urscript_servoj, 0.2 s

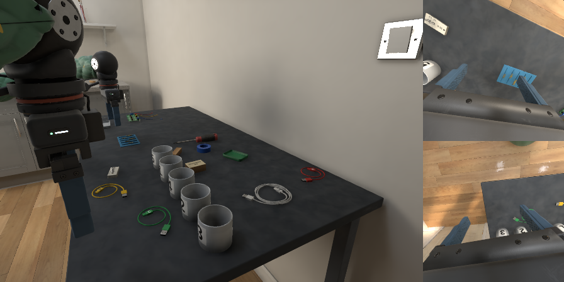R joints 142 79 -124 122 106 -100 41, 568 -475 188, 0 0 -100, 0 100 0, 110. L joints 98 43 -85 107 -82 98 -115, 739 152 138, 0 0 -100, 0 100 0, 110. Torso joints 465. Base. Camera 574 -787 360, 52 78 -34, 83 -56 -1
servoj([2.4747, 1.3850, -2.1627, 2.1271, 1.8527, -1.7421, 0.7184]) # right
rq_move(0) # right
servoj([1.7045, 0.7509, -1.4809, 1.8657, -1.4293, 1.7112, -2.0124]) # left
rq_move(0) # left
set_torso([0.465])
set_base([0.000, 0.000, 0.0000])

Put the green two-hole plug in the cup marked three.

servoj([2.4740, 1.3839, -2.1626, 2.1249, 1.8540, -1.7418, 0.7173]) # right
rq_move(19) # right
servoj([1.7043, 0.7498, -1.4815, 1.8639, -1.4295, 1.7120, -2.0132]) # left
